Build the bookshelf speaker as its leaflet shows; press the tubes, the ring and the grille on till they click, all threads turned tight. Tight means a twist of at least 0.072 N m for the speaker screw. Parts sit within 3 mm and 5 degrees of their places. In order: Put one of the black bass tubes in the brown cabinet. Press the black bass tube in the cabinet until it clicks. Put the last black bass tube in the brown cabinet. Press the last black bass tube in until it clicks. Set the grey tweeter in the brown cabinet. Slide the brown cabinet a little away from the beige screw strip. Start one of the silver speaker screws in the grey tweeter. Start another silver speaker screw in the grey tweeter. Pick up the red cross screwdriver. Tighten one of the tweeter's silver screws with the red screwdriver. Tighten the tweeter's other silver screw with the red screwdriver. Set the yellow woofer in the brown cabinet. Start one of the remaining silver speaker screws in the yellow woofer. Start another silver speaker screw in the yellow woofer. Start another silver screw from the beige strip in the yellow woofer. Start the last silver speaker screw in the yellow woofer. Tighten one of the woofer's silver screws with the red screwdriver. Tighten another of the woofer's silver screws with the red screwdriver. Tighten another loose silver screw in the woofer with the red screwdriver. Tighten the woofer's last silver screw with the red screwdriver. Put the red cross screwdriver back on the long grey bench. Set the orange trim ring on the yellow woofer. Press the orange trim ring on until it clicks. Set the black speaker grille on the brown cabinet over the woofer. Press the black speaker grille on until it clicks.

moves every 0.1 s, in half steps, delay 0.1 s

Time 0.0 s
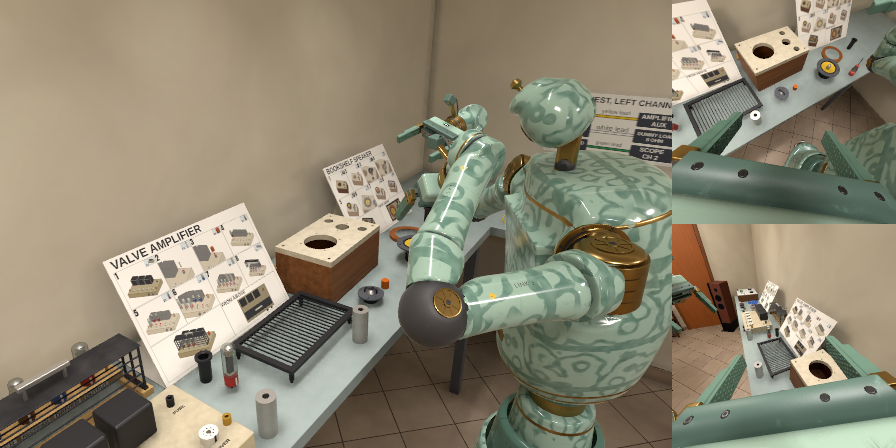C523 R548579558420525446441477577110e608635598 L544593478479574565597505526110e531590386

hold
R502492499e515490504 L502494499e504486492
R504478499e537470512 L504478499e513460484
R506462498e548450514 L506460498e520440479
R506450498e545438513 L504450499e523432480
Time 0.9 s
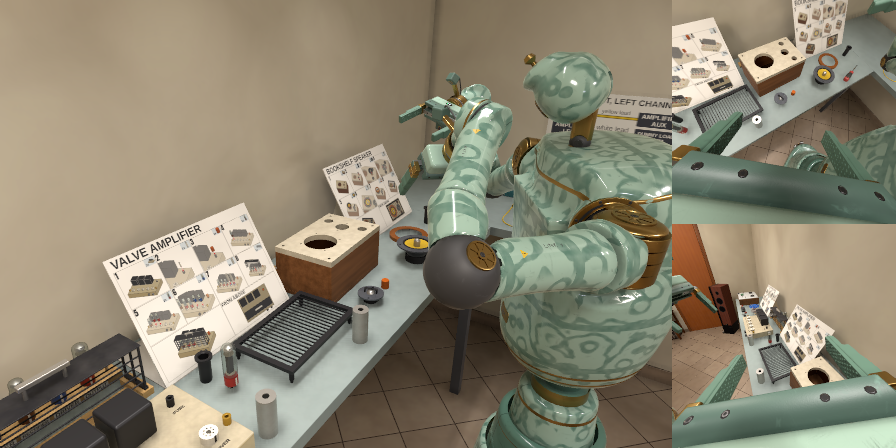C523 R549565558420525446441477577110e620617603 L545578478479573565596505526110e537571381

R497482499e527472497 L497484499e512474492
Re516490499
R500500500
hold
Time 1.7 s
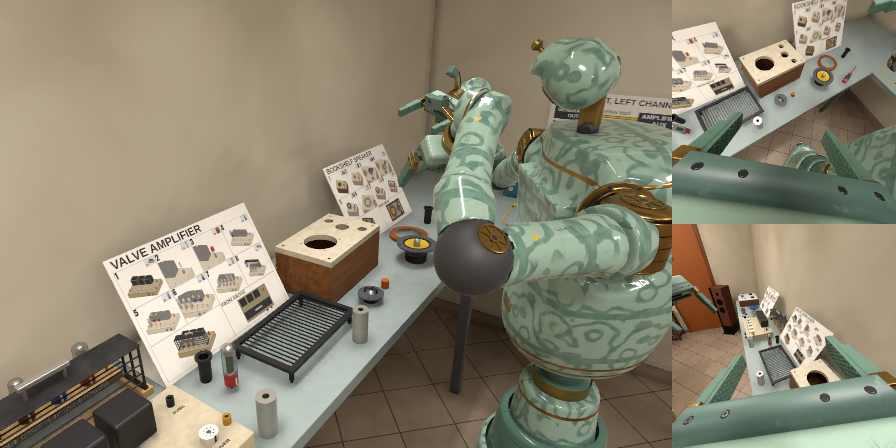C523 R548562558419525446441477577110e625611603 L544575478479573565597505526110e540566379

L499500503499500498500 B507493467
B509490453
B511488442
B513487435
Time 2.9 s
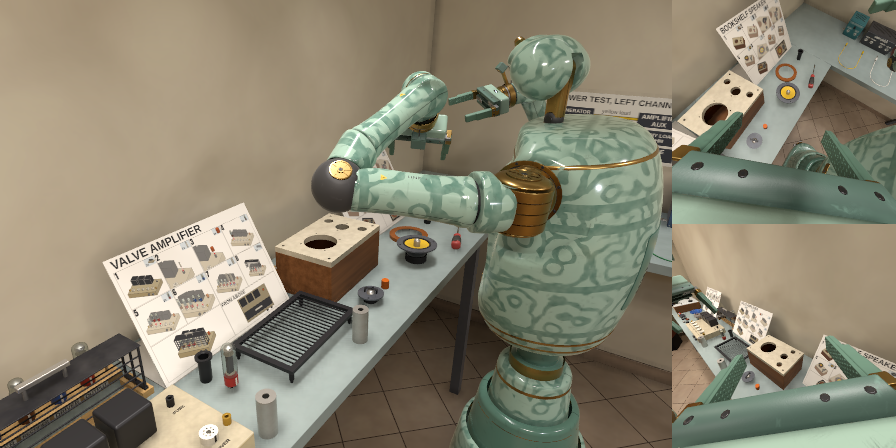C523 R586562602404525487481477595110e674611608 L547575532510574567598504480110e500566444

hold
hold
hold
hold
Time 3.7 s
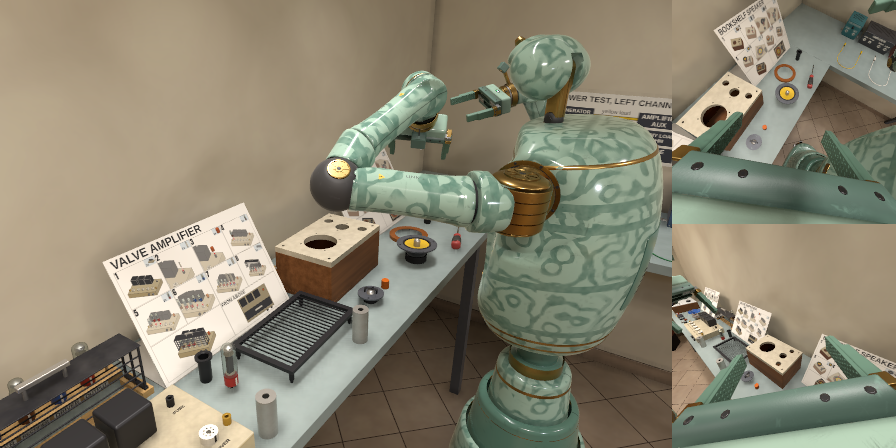C523 R587562603404525488482477596110e675611608 L547575532510574567598504480110e499566446

R498558552494514494500
R498570564493518492484
R498578568493520492500
R498580568493520492475
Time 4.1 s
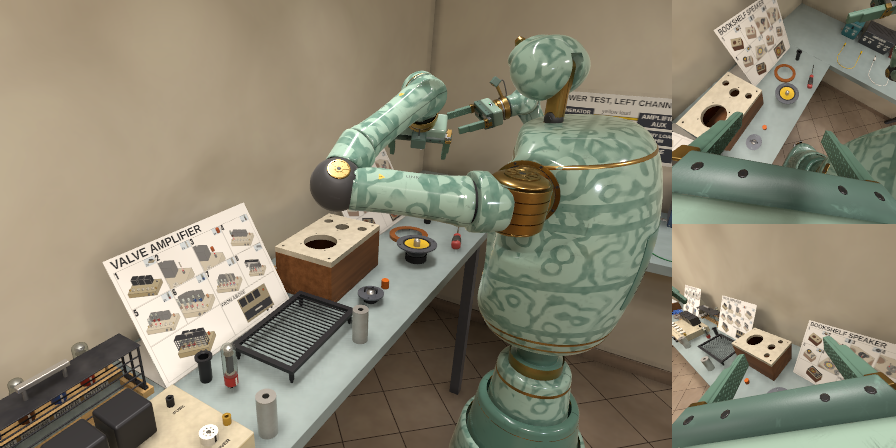C523 R586576615404529497492482598094e677618602 L547575532510574567598504480110e499566446

R499580571492522493500
R499580571492522493485
R498580568492520493500
R498580568492520493485
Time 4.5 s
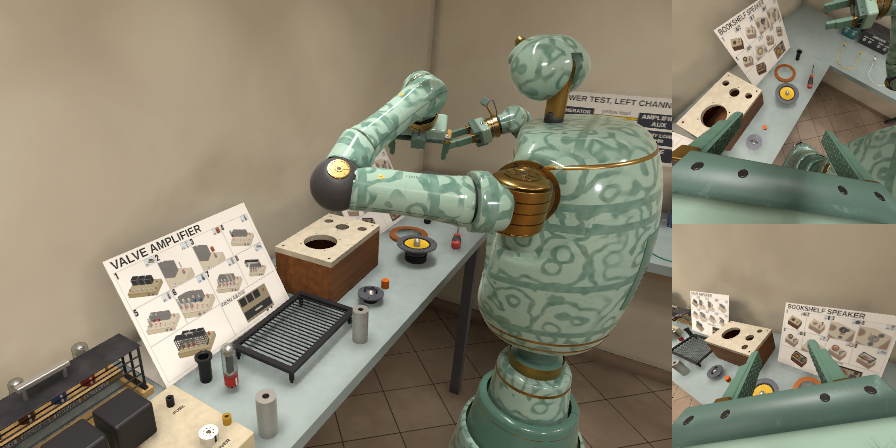C523 R586594630407534510506488599065e680624594 L547575532510574567598504480110e499566446

R500580569494522494500
R500580569494522494500e488522481
R500580569493522496500e483524486
R500578569493522496500e481520489
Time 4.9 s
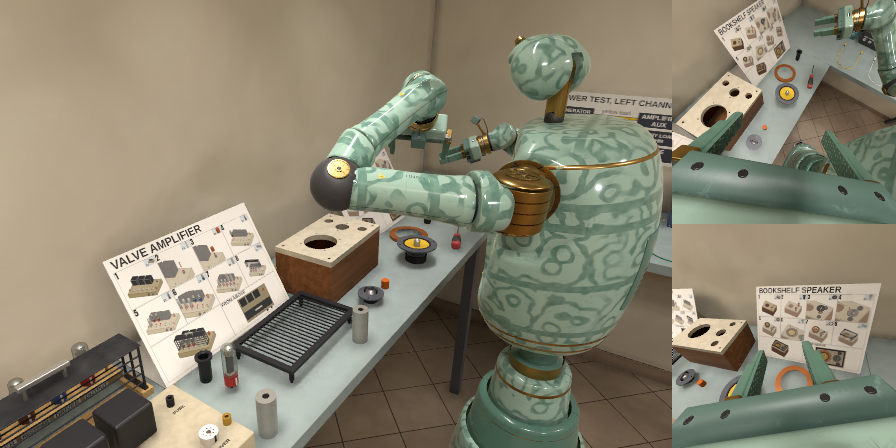C523 R586612644411539522520493598050e679628590 L547575532510574567598504480110e499566446

R499578571493522496500e477520492
R499578571495522497500
R500580569495522497500
R502578570495524497500
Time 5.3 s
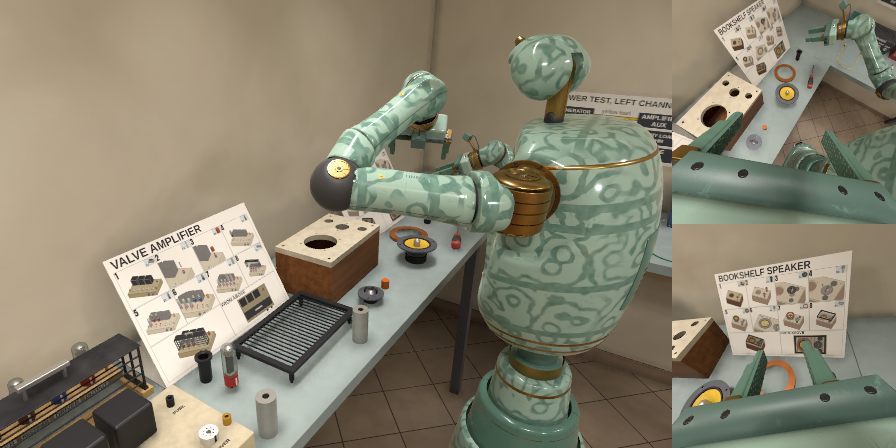C523 R586630659416543533535497594050e674633588 L547575532510574567598504480110e499566446

R502578570495524497500
R501578567495522497500
R500580560496520500500e452518500
R501578551497518501500e451518497
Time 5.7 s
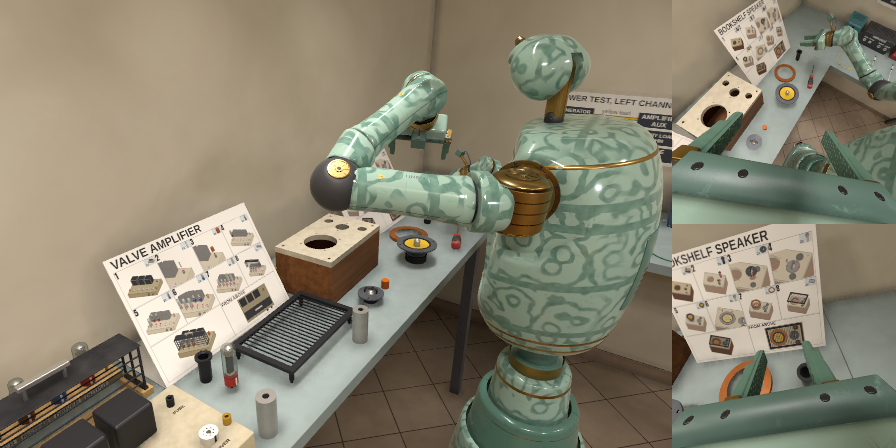C523 R586648673423546544549499587050e666636589 L547575532510574567598504480110e499566446

R500564532498512499500e465512496
R500546516e479508497
R501524507e490504497
hold
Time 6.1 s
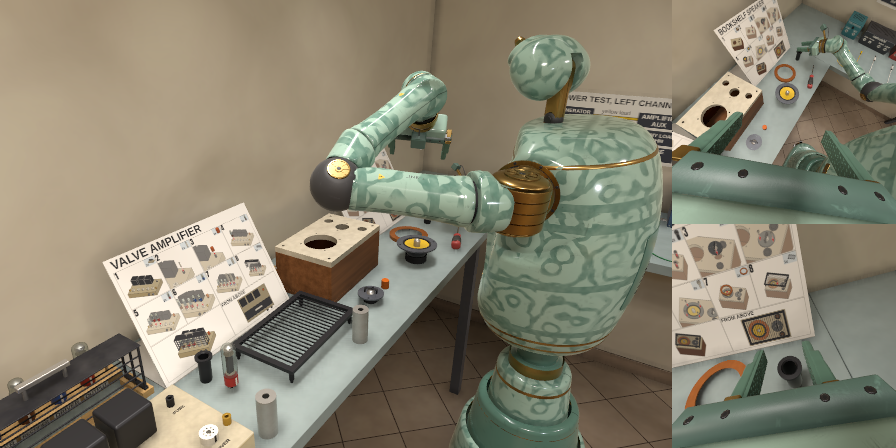C523 R586662679426547548554500584050e659639588 L547575532510574567598504480110e499566446

hold
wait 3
R500496500
hold
hold
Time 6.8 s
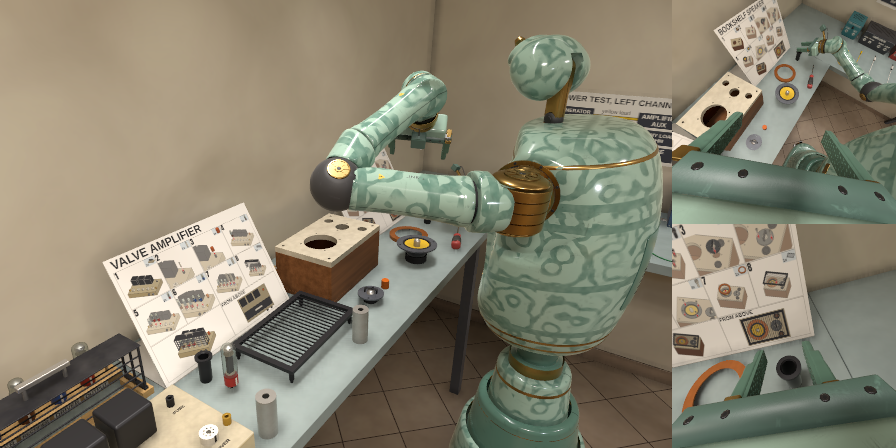C523 R586662679426547548555500584050e658639588 L547575532510574567598504480110e499566446

hold
R503520499500502500500
R501540498
R501540498
R500528500502500501500
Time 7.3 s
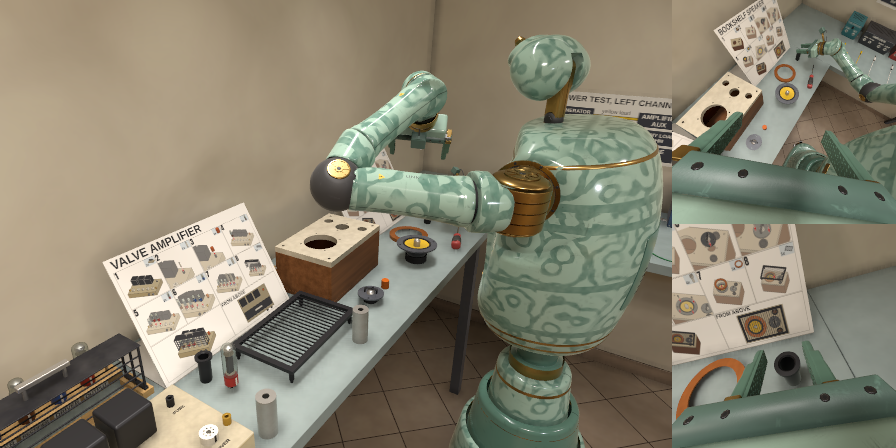C523 R586666679426547549555500583050e657639587 L547575532510574567598504480110e499566446

R500516500
hold
hold
R501500498500500500478
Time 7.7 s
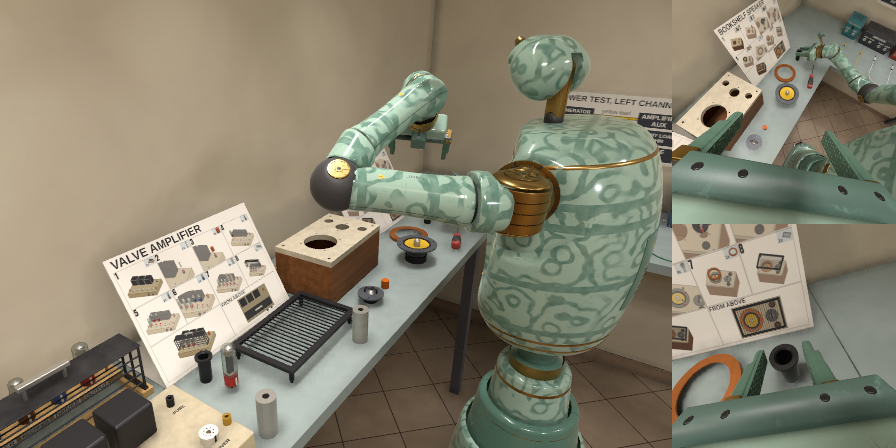C523 R586670679426546549555500583050e656640587 L547575532510574567598504480110e499566446

hold
hold
hold
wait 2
R501472498
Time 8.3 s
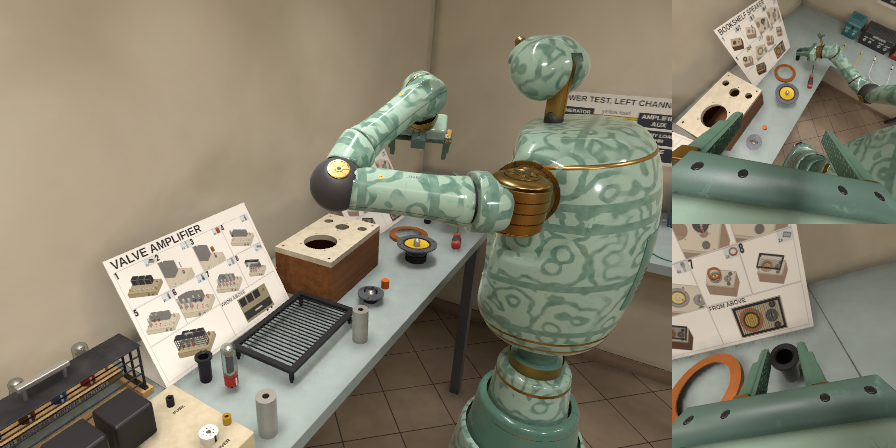C523 R586670679426546549555500583036e656640587 L547575532510574567598504480110e499566446

R498446496
R485432487499496497500e513490510
R469432473499490497500e507490511
R449446452499482497500e502492513
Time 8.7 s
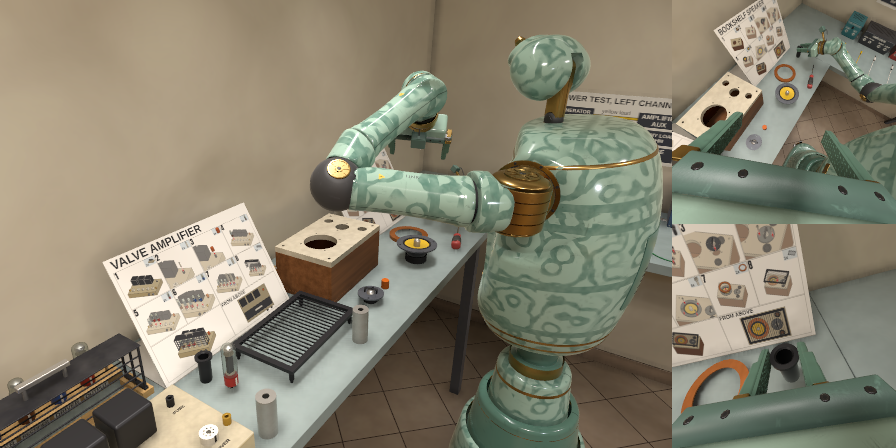C523 R584661678426547548554500584036e659639588 L547575532510574567598504480110e499566446

R430460437498474496500e497492514
R420466429498472496500e487492518
R420468427498470496500e483492518
R421468425499470497493
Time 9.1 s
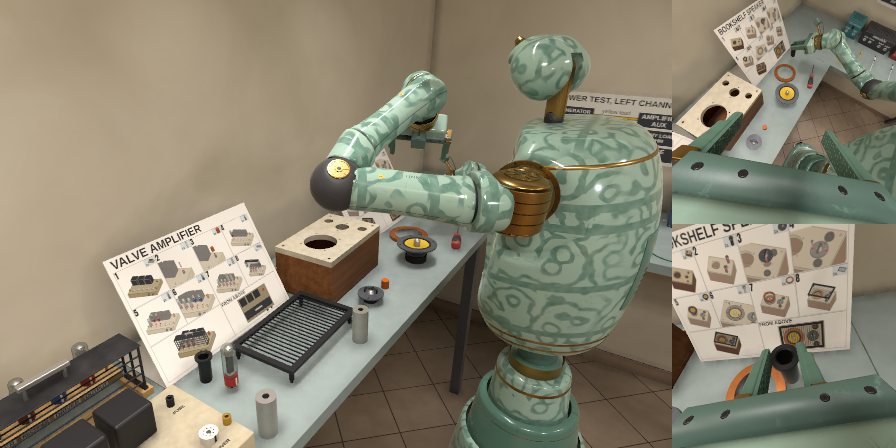C523 R571651666421550535540499592034e658637591 L547575532510574567598504480110e499566446

R419468424499470497500
R421470425498472499500
R420468427498472499500e457490519
R420468427498470499500e449490517
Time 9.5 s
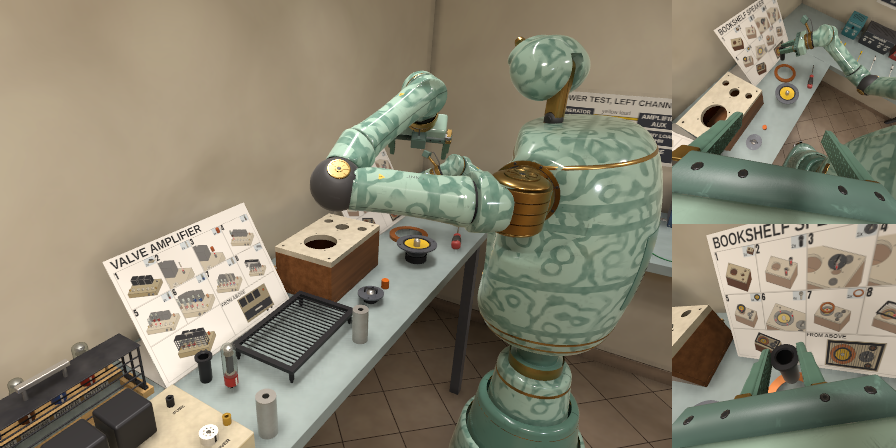C523 R553644650416552517520500598034e652635595 L547575532510574567598504480110e499566446

R421468425500470500500
R422468426499470502500
R422468426499472502500
R422466426498472503500e433486508
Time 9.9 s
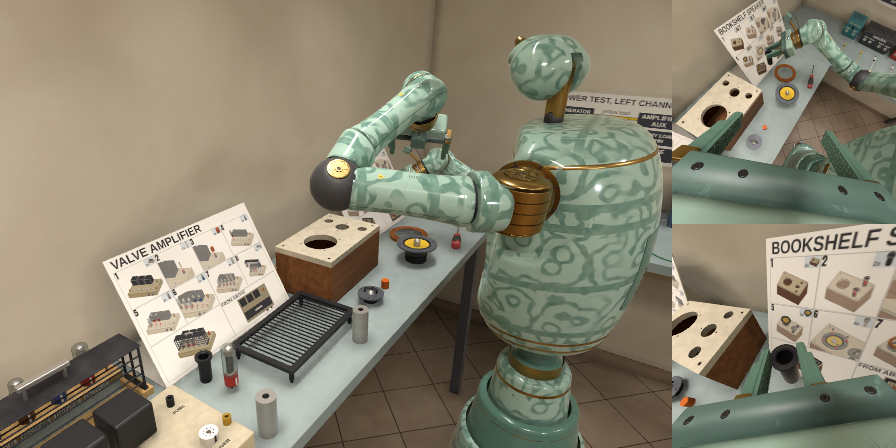C523 R535638634415552499498500600034e641632599 L547575532510574567598504480110e499566446

R422466426498472503500e427484502
R423466429498472503500e426480501
R424466427500472504500e425476499
R424468427500472504500e425474494
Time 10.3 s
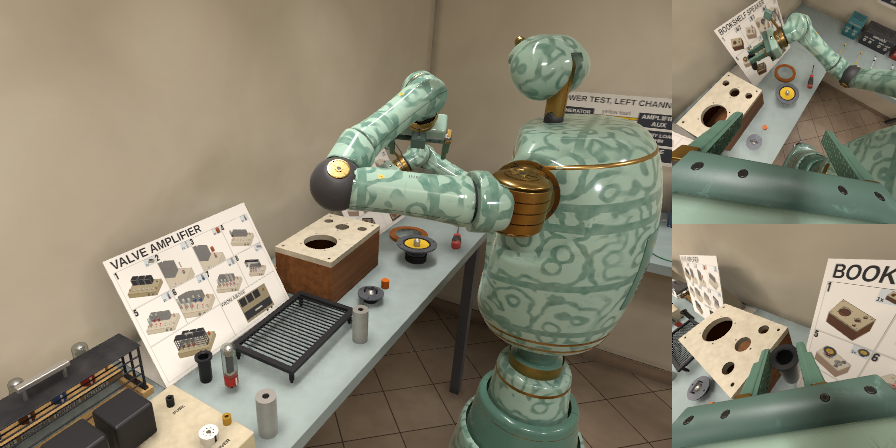C523 R518631618416551480477501597034e626628600 L547575532510574567598504480110e499566446

R428472432500474504500e427474491
R444490445497480505500
R460510461498486503500
R478528478501492503500
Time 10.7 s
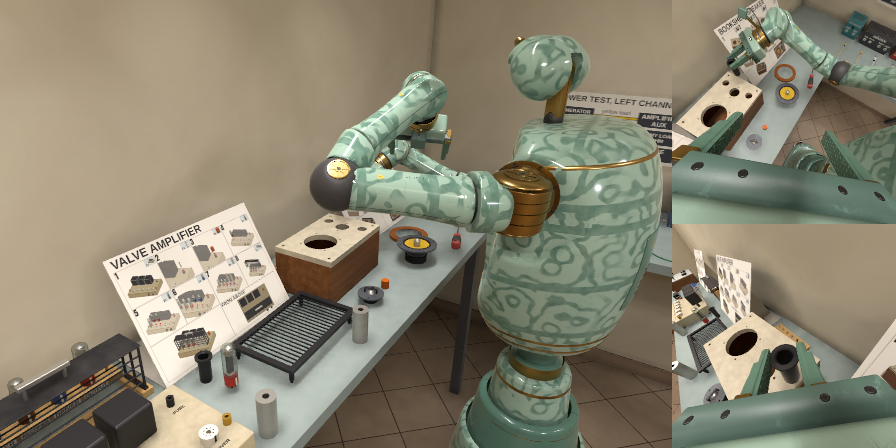C523 R503626604420548464459501591034e611623599 L547575532510574567598504480110e499566446

R490536490501496503500
R498526496
hold
hold
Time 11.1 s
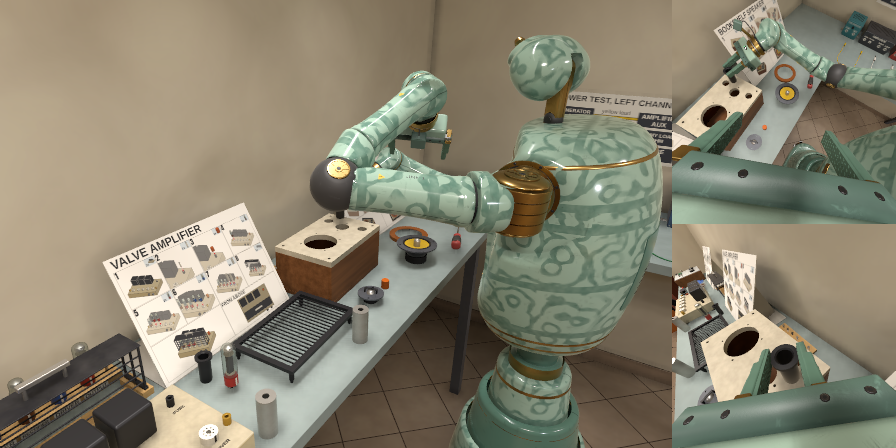C523 R500632600421547460455500589034e608624596 L547575532510574567598504480110e499566446

hold
R481496496499500502500
R463496493500500504500
R460498493
R469502494500500504500
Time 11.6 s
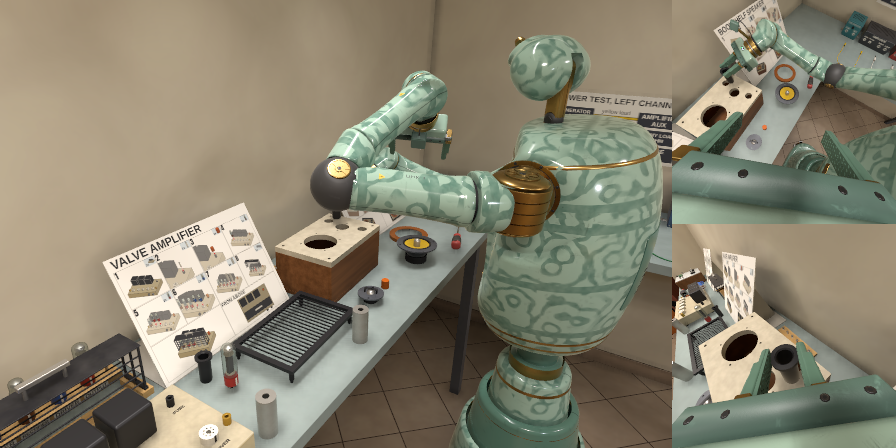C523 R496632600420546460455500589034e605623595 L547575532510574567598504480110e499566446

R483504497
R496506500
R502508501
R502512501
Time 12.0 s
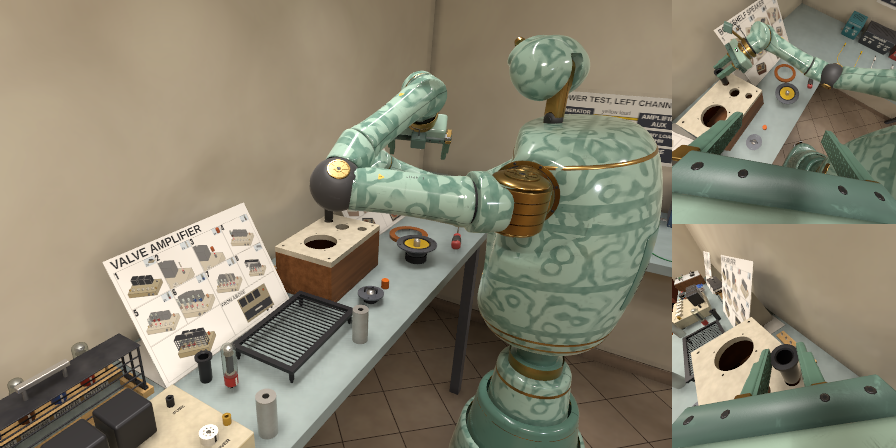C523 R491633599420544460455499589034e601621593 L547575532510574567598504480110e499566446

hold
hold
R501498498
hold
hold
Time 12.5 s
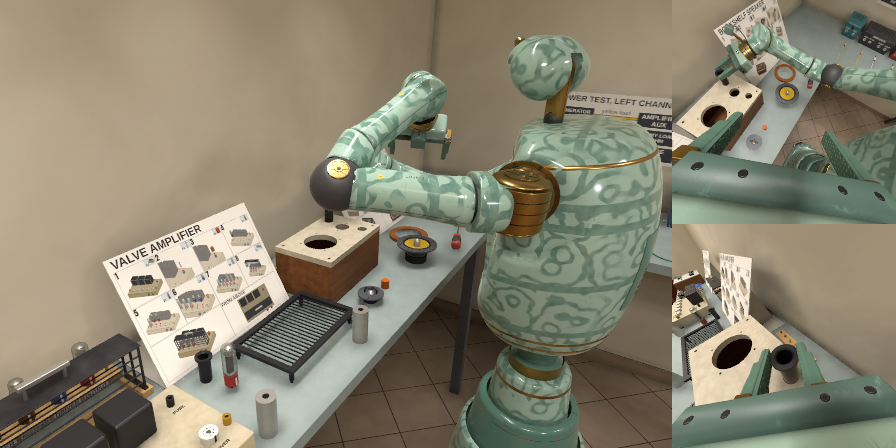C523 R491635599420544460455499589034e601622593 L547575532510574567598504480110e499566446

hold
R500506500502502501500
R498514499
R501522498
R500526500
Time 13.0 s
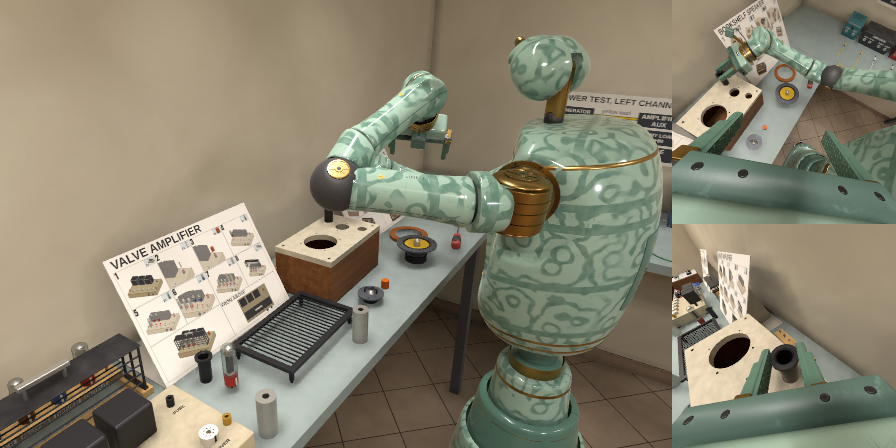C523 R491637599419544461456498590034e601622592 L547575532510574567598504480110e499566446

R500528500
R502530501
R502528501
R502524501
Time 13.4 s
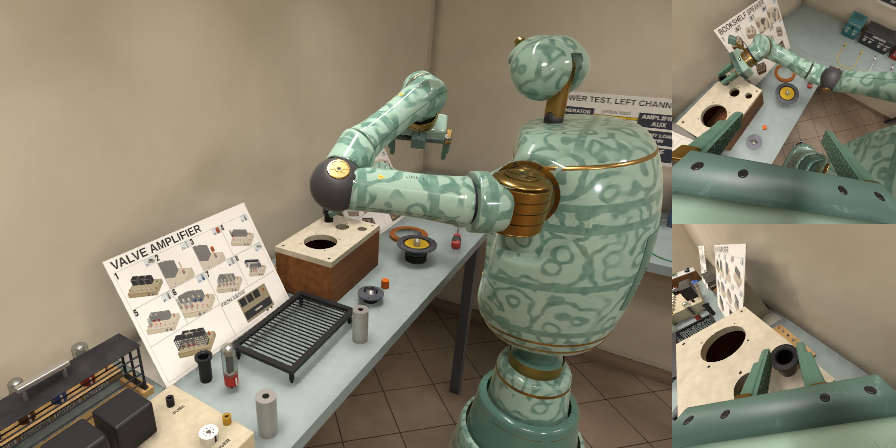C523 R491643599419544461455498590034e601624591 L547575532510574567598504480110e499566446

R501516503
R499510502
R499504502
R502502501
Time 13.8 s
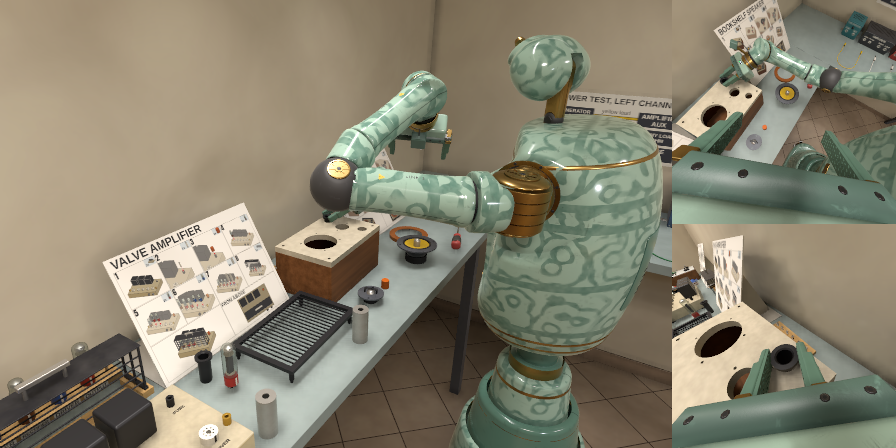C523 R491647599419544461455498589034e601624590 L547575532510574567598504480110e499566446

hold
hold
R501498503500500500514
hold
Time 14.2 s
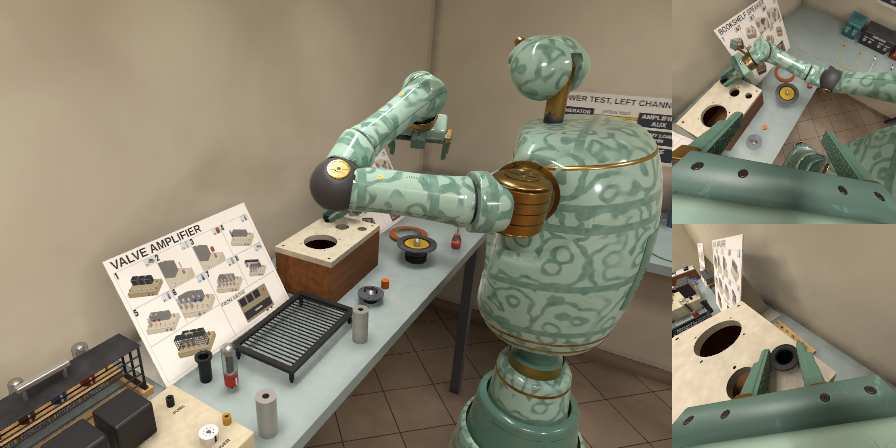C523 R491647599419544461455498589034e601624590 L547575532510574567598504480110e499566446

R500498500
hold
hold
hold
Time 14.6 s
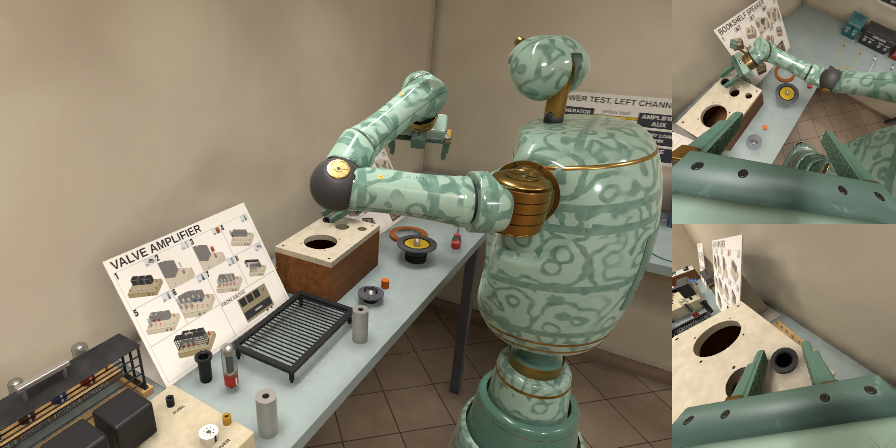C523 R491647599419544461455498589048e601624590 L547575532510574567598504480110e499566446

hold
hold
hold
R501500498
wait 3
R503492499e498504495
R503486499e500502496
R504488500
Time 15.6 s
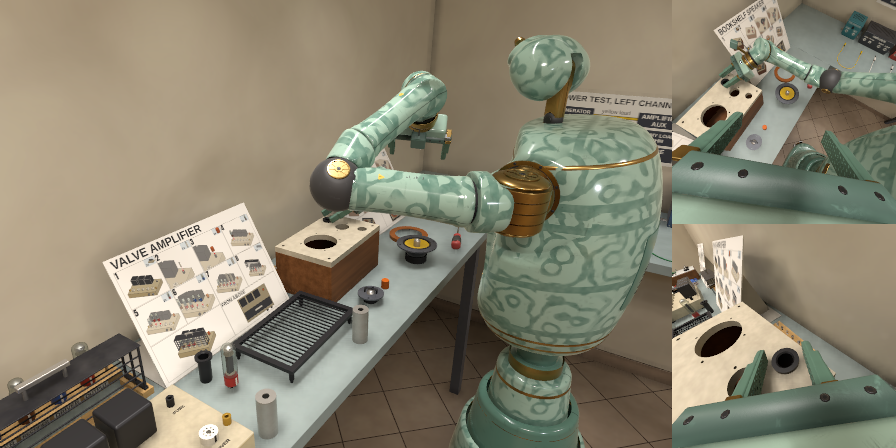C523 R491646599419544461455498589048e601624590 L547575532510574567598504480110e499566446

R506492501
hold
hold
R502500501500500500474
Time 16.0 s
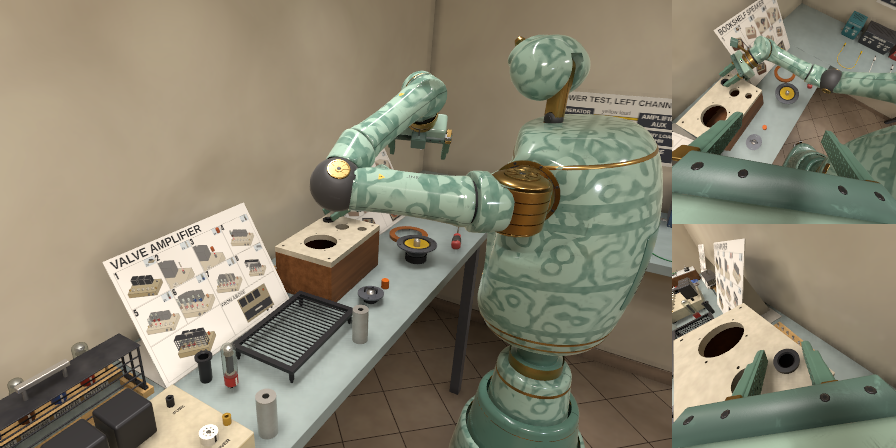C523 R492645599419544461455498589048e602625590 L547575532510574567598504480110e499566446

hold
hold
R501498498
hold
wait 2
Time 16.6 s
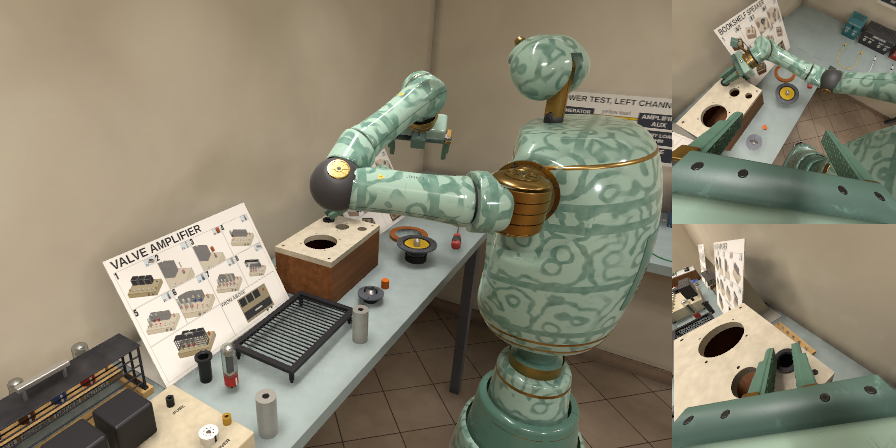C523 R492645599419544461455498589022e602625590 L547575532510574567598504480110e499566446

R500502500
R500508500
R500512500
R502512501
R502518501
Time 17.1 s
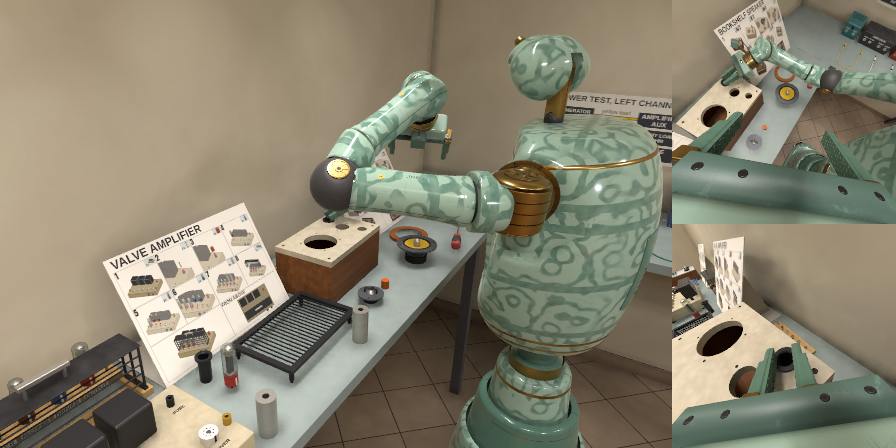C523 R492646599419544461455498589022e602625590 L547575532510574567598504480110e499566446

R500524500
R500528500
R502532501
R502536501
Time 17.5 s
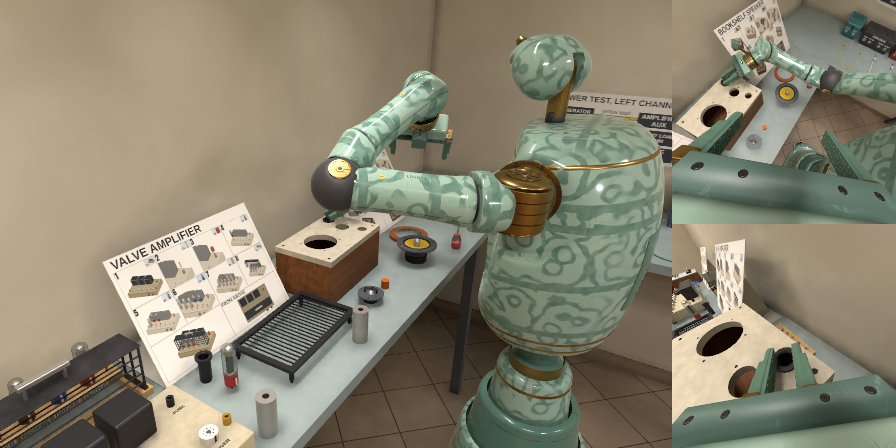C523 R492646599418542460455498589022e601625589 L548575532510574567598505480110e499566446

R502538501
hold
R500538500
hold
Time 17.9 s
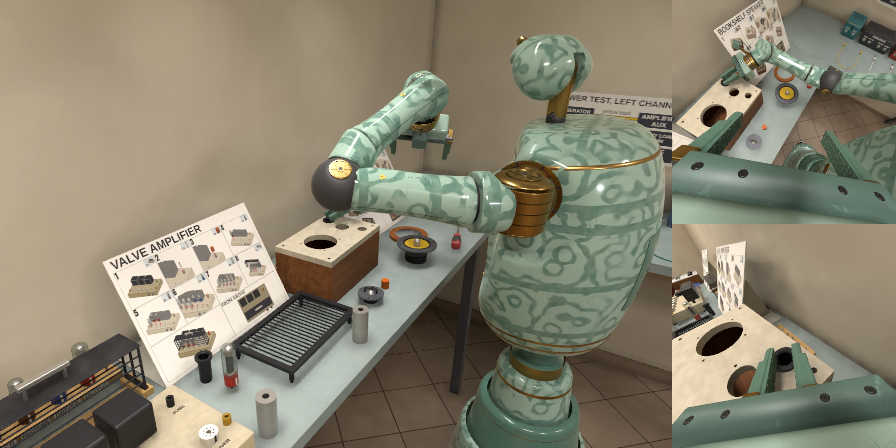C523 R492646600418540460455498589022e601625589 L548575532510574567598505480110e499566446

hold
E502500
R503538499 E518503
E548508
E582514
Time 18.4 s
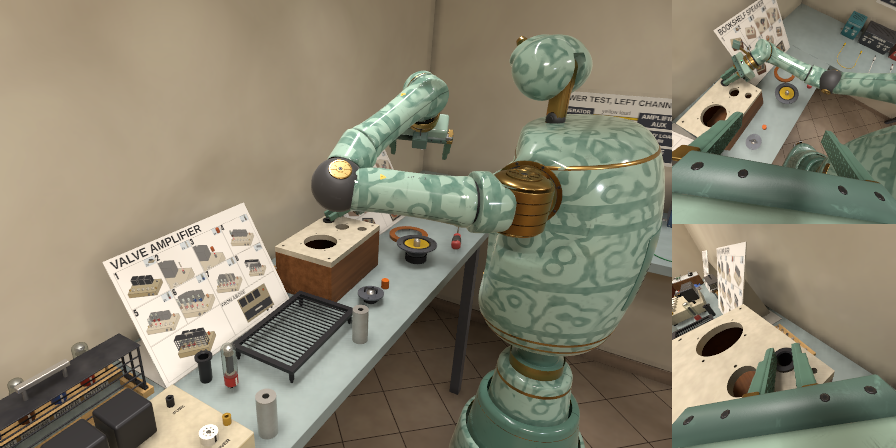C523 R492646599418540460455498589022e601625589 L548575532510574567598505480110e499566446

E608518
E617520
E608518
E582514
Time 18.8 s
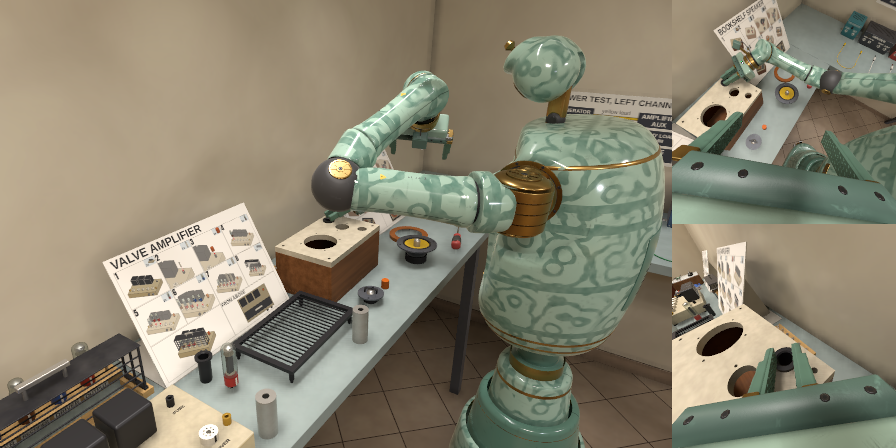C523 R492646599418540460455498589022e602625589 L548575532510574567598505480110e499566446

hold
hold
hold
hold
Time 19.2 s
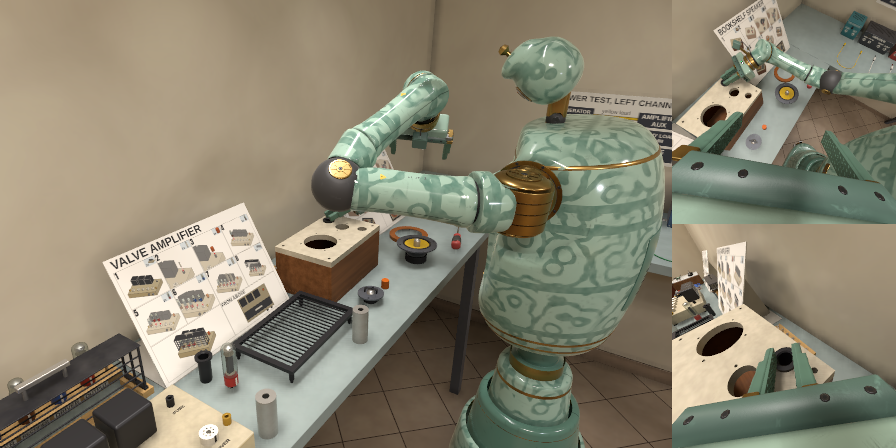C523 R492646599418540460455498589022e602625589 L548575532510574567598505480110e499566446

hold
hold
hold
R504506501 L473514491492488496500
R511474502 L449528478485476493500
